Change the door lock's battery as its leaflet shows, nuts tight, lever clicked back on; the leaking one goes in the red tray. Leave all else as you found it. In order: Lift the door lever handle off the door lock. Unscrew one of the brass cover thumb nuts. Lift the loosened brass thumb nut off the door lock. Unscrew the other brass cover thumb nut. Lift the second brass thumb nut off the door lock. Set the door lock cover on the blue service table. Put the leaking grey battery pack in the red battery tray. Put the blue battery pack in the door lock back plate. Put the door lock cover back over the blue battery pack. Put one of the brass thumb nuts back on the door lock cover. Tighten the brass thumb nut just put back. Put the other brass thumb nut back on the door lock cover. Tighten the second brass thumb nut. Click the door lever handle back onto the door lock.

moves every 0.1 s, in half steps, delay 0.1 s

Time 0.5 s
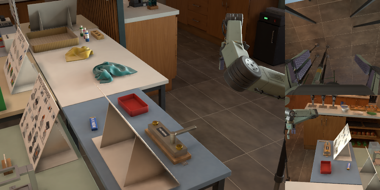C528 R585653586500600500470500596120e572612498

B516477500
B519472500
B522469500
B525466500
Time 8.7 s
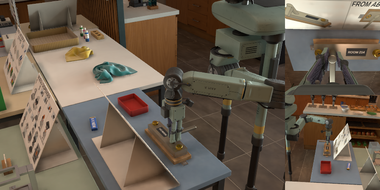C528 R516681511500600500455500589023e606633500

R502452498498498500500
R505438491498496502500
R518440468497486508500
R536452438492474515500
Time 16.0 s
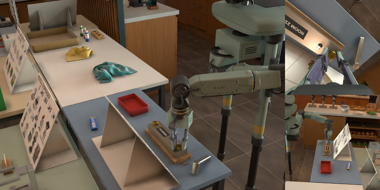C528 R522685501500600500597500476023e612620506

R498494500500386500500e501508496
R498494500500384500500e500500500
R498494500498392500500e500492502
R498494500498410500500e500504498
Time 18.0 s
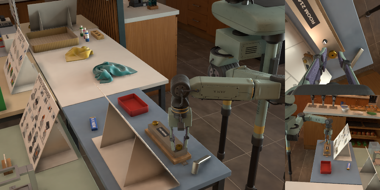C528 R522684501500600500597500475033e612631502

R500500500500622500500
R500500500498620500500
R500502500498618498500
R500500500500620498500e498496500
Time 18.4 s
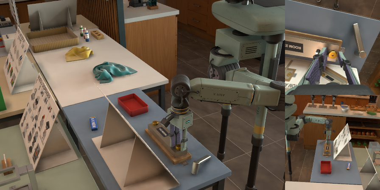C528 R522684501500600499542500409033e611637501

R498500500500622500500
R500500500500622500500
R500502500500620500500e500498500
R500502500500620500500e502490502
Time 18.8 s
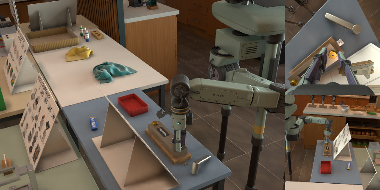C528 R521685501500600500456500410033e611637501

R500500500500620500500
R500500500500618500500e498504500
R500500498500622500500e500490502
R500500500500622500500
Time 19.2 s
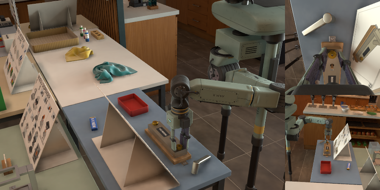C528 R521685500500600500403500477033e611637501

R500502500500620500500
R500502500500620500500e500492502
R500500500498618500500
R500498500498604500500
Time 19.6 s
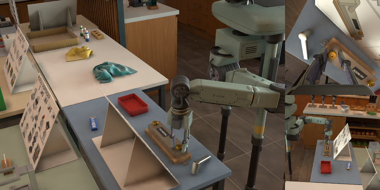C528 R522685500500600500419500559033e611637501

R500502500500584498500
R500502500500550498500
R500500500500518500500
hold
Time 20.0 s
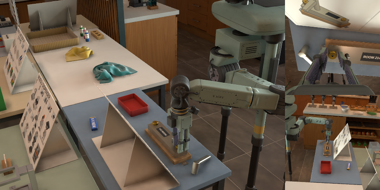C528 R521685500500600500449500586033e611640500

R500500500
R500500500500500500483
hold
hold
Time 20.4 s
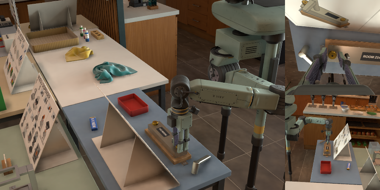C528 R521685500500600500449500586027e611640500

hold
hold
hold
R500500500500494500492
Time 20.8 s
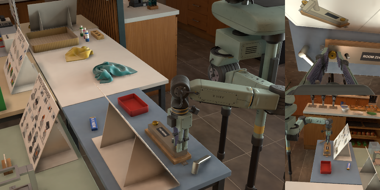C528 R521685501500600500449500586023e611640500

R500500500500464500500
R500500500500430500500
R500500500500404500500e505468507
R500500500500392500500
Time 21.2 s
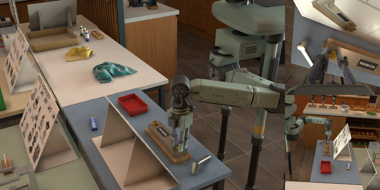C528 R521685500500600500417500556023e611636501

R500500500500384500500
R500498500500386500500
R500498502500384500500
R500498502500386500500
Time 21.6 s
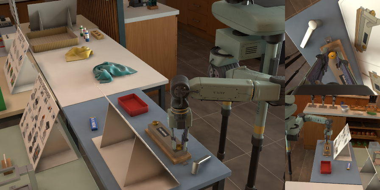C528 R522685500500600500403500476023e612629503

R500498502500386502500
R500498502500386502500
R500498502500384502500
R500498502500384500500
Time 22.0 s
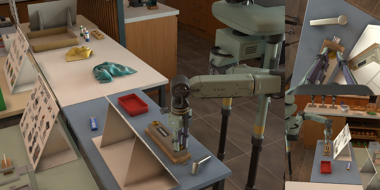C528 R522685500500600500453500412023e612622505

R500498502500384500500e500494502
R498496502500384502500
R498496502500386502500e500506498
R498496502500386502500e500504498
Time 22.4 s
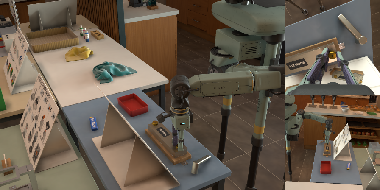C528 R522685500500600500534500406023e612621505

R498496500500386500500e500494502
R498496500500388500500e500500500
R498496500500384502500
R498496500498384502500e500506498
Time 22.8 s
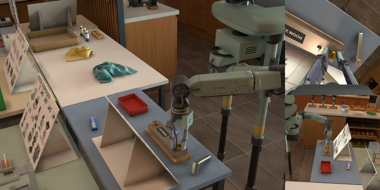C528 R522685501500600500593500462023e612620506

R498496500498384500500e500502498
R498494500500386500500e500504498
R498494500500384502500e500500500
R498494500500386500500
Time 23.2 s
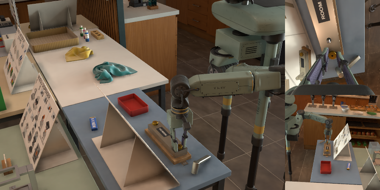C528 R522685501500600500590500543023e612621505

R500494500500400500500
R500494500500422500500
R500494500498456500500
R500494500498484500500
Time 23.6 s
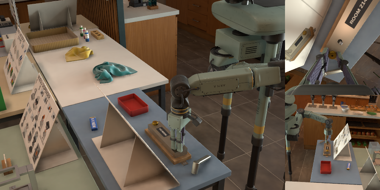C528 R522685501500600500553500585023e611616507

hold
hold
R500494500500500500510
hold
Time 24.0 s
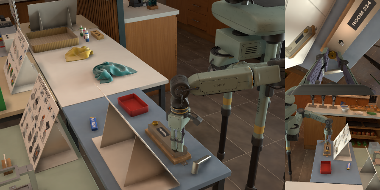C528 R521684501500600500551500586025e611615507

hold
hold
R500502500500506500500
R500502500500536500500e503522492
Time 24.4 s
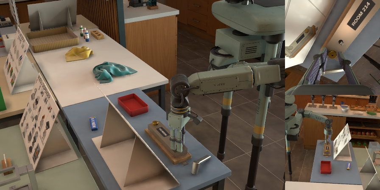C528 R521684501500600500553500585033e611615507

R500500500500570500500
R500502500500594500500
R500500500500608500500
R500502500500614500500
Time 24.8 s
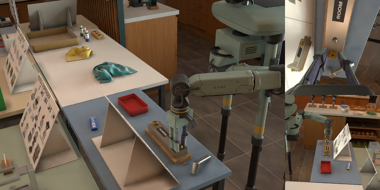C528 R521684501500600500592500538033e612622505

R500500500500616500500
R500502500500616500500
R500502500500614500500
R500500500498616500500
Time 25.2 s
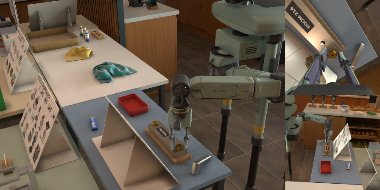C528 R522684501500600500590500457033e612630503

R500500500498614500500e495538489
R500500500500612498500
R500502500500612498500
R500502500500614500500e496514497
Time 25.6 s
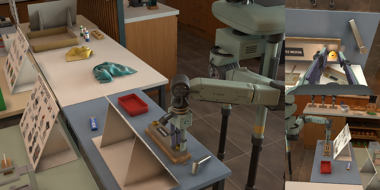C528 R522684500500600500529500404033e611637501

R500500500500614500500e502492502
R500500500500614500500
R500500500500614500500
R500502500500614500500e500502500
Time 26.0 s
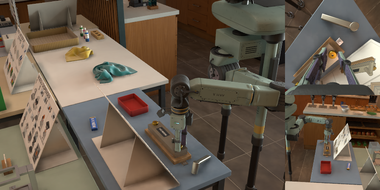C528 R522685501500600500449500414033e611638501

R500500500500616500500e501482504
R500500500500614500500
R500500500500614500500
R500502500500614500500e500498500
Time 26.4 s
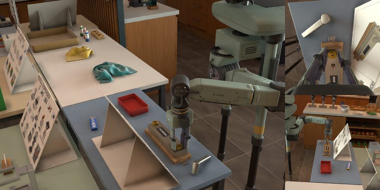C528 R522685501500600500402500480033e611638501

R500502500500616500500e502488502
R500500500498616500500
R500502500500612500500
R500500500500596500500e500490502
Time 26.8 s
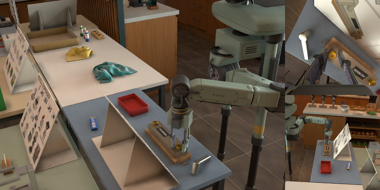C528 R522685501500600500420500560033e611639501

R500500500500576500500
R500500500500546500500
R500502500500516500500e500494502
hold
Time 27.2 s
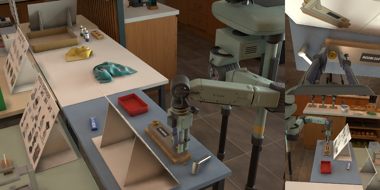C528 R521685500500600500446500584033e611637501

hold
R500498500500500500483
hold
hold
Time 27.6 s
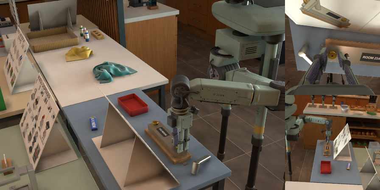C528 R521685501500600500446500584025e611636501

hold
hold
hold
R500500500500494500492
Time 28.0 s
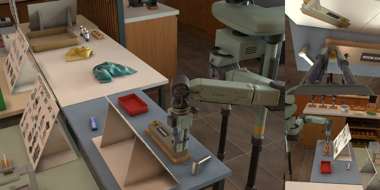C528 R522685501500600500446500584023e611636501

R500500500500464500500
R500500500500430500500
R500500500500404500500
R500500500500390500500
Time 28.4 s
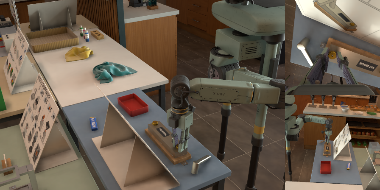C528 R521685500500600500415500553023e611633502

R500500500500388500500
R500498500500386500500
R500498500500384500500
R500498500500384500500
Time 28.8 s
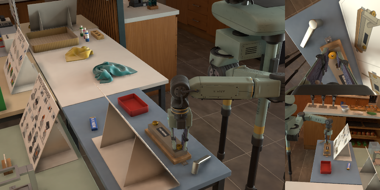C528 R522685500500600500403500474023e612626504

R500498500500384500500
R500498502500384502500
R500498502500386502500e501488504
R500498502500386500500e500498500
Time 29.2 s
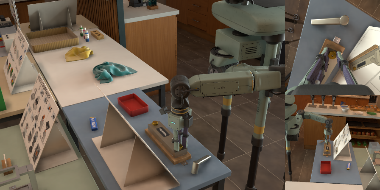C528 R522685500500600500455500411023e612620506

R500498500500384500500e500504498
R500496500500388500500e500504498
R500496500500386500500e500498500
R498496502500386500500e500504498
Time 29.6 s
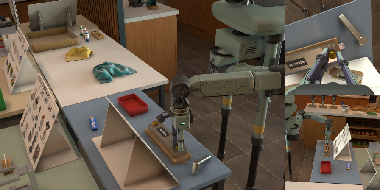C528 R522685500500600500536500407023e612621505

R498496500500384500500
R498496500500384502500e500502500
R500496500498384502500e502502500
R498496500498384500500e500506498
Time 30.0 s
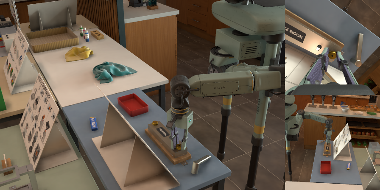C528 R522685501500600500594500465023e612621505

R498496500500386500500e500504498
R498494500500386502500
R498494500500384502500e500494502
R500494500500388500500e500500500
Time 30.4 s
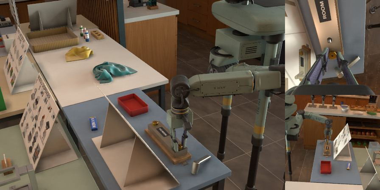C528 R522685501500600500589500546023e612620506

R500494500500400500500
R500494500500422500500
R500494500498454500500
hold
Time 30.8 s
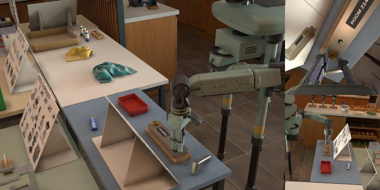C528 R522685501500600500550500587023e612617507

hold
R500494500500500500500
R500494500500500500510
hold
hold
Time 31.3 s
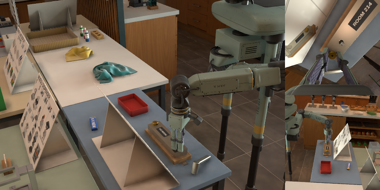C528 R521684501500600500549500587026e612617507

hold
R500502500500506500500
R500502500500536500500
R500500500500570500500
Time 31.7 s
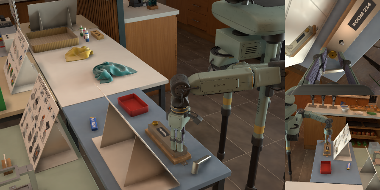C528 R521684500500600500553500585033e612618506

R500500500500594500500
R500500500500608500500e502542486
R500502500500616500500
R500502500500616500500
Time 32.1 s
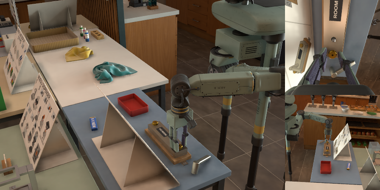C528 R522684501500600500595500530033e612626504

R500500500500614498500
R500500500498616500500
R500500500500614500500
R500500500500614500500
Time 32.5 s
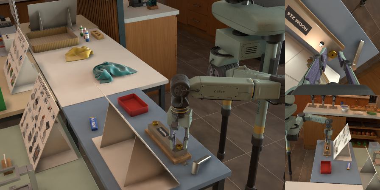C528 R522684500500600500586500449033e612632502

R498500500500614500500
R500502500498614500500
R500500500500614500500e498500500
R500500500500616498500
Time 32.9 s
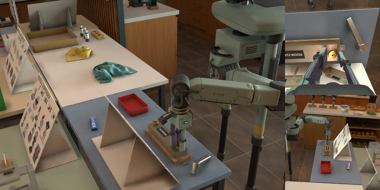C528 R521684501500600500520500402033e611636501

R500500500500614498500
R500502500500614500500e500500500
R500500500500616500500e504488503
R500498500500616500500
